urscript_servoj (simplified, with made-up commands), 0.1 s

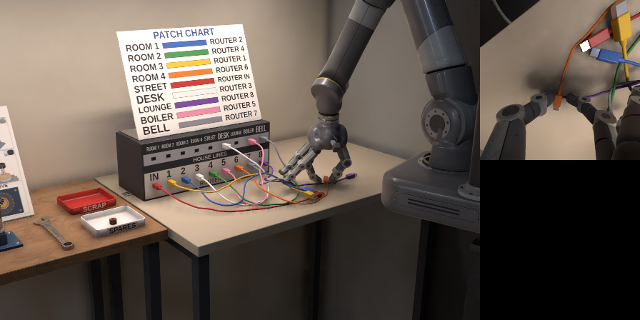R joints 17 20 6 132 -30 27 -41, 461 -120 27, 8 -14 -99, 73 68 -4, 21, tips 0 -23 176, 30 125 157, 0 21 178, -30 123 158. Torso joints 773. Base. Camera -402 1373 604, 59 -75 -29, -78 -62 0
servoj([0.3033, 0.3464, 0.1022, 2.3114, -0.5272, 0.4659, -0.7141])
rq_move(219)
set_thumb([0.000, -0.023, 0.176])
set_index([0.030, 0.125, 0.157])
set_middle([0.000, 0.021, 0.178])
set_ring([-0.030, 0.123, 0.158])
set_torso([0.773])
set_base([0.000, 0.000, 0.0000])

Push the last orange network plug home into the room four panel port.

servoj([0.3020, 0.3481, 0.1010, 2.3105, -0.5288, 0.4655, -0.7128])
set_thumb([0.000, -0.024, 0.176])
set_ring([-0.030, 0.129, 0.151])
set_base([0.000, 0.000, 0.0003])
